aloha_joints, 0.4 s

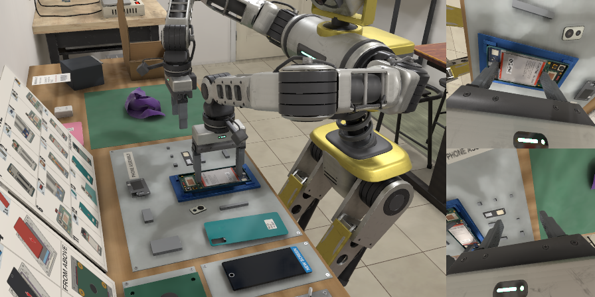R joints 120 43 -120 117 -74 73 -108, 384 -166 81, 0 0 -100, -10 -100 0, 76. L joints 105 22 -111 112 -82 71 -8, 360 43 28, 0 0 -100, 100 -9 0, 87. Torso joints 360. Base. Camera 694 853 596, -34 -80 -50, -92 39 0
[1.832, 0.377, -1.935, 1.963, -1.439, 1.238, -0.141, 0.79, 2.102, 0.747, -2.102, 2.047, -1.290, 1.268, -1.888, 0.69, 0.360, 0.000, 0.000, 0.000]

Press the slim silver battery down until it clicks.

[1.836, 0.379, -1.931, 1.964, -1.434, 1.242, -0.143, 0.79, 2.103, 0.747, -2.102, 2.047, -1.290, 1.268, -1.888, 0.69, 0.360, 0.000, 0.000, 0.000]
